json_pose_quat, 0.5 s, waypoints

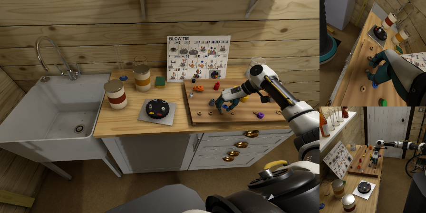R 391 -518 993, 0 0 -100, 50 86 0, 23, tips 15 28 124, 24 66 125, 6 66 125, -10 41 66, -21 39 60. Base. Head -21 48. Camera 64 -35 1548, 62 -24 -75, -36 -93 0
{"arm": {"position": [0.391, -0.518, 0.993], "rotation": [0.002, 0.261, 0.965, 0.001], "gripper": 0.023, "thumb": [0.015, 0.028, 0.124], "index": [0.024, 0.066, 0.125], "middle": [0.006, 0.066, 0.125], "ring": [-0.010, 0.041, 0.066], "little": [-0.021, 0.039, 0.060]}, "base": [0.000, 0.000, 0.000], "head": [-0.367, 0.839]}

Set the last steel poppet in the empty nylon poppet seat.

{"arm": {"position": [0.392, -0.518, 0.974], "gripper": 0.015, "thumb": [0.015, 0.031, 0.124], "index": [0.024, 0.062, 0.125], "middle": [0.006, 0.060, 0.125], "ring": [-0.010, 0.041, 0.065]}}
